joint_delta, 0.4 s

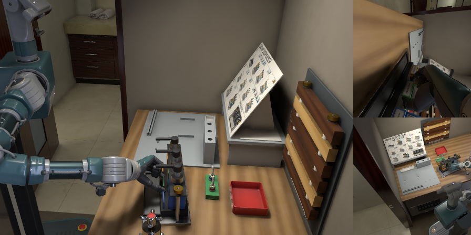R joints 111 100 -127 108 134 -30 -125, 484 -381 61, 75 -8 -65, 13 99 2, 37, tips 15 11 124, 15 82 126, 6 44 74, -10 41 66, -22 40 58. Torso joints 656. Base. Camera 357 -1204 750, 18 86 -47, 98 -19 2

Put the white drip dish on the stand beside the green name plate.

R480541579544424458586501t500500500i500500500m500500500r500500499l501499501 B500500500
